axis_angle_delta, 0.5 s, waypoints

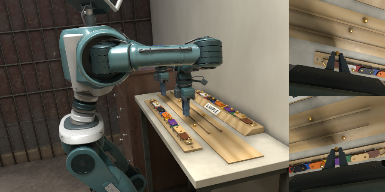R 380 -42 864, 1 0 -100, 0 -100 0, 13. L 382 294 864, 1 -1 -100, 1 -100 1, 13. Base. Camera -9 -1038 1283, 20 94 -29, 97 -23 -9

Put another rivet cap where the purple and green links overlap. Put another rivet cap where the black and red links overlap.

right position: -6.9 -0.9 -0.4; rotation: -0.39 0.91 0.11 0.1; gripper: 0.0
left position: -6.9 -11.4 -0.4; rotation: -0.24 0.95 -0.19 0.4; gripper: 0.0
base: 0.0 0.0 0.0
